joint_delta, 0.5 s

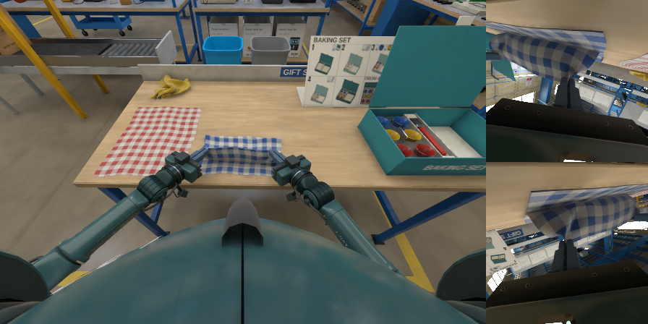R joints -1 21 -24 104 -161 15 0, 516 -107 75, 87 45 -18, -46 89 0, 3. L joints 9 37 -36 101 -164 8 20, 527 136 72, 83 -53 -19, 53 85 -2, 2. Torso joints 424. Base. Head 0 52. Camera 105 0 545, 62 0 -78, 0 -100 0

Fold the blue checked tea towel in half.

R445501475433581306391502 L414460522434561321362498 E499500
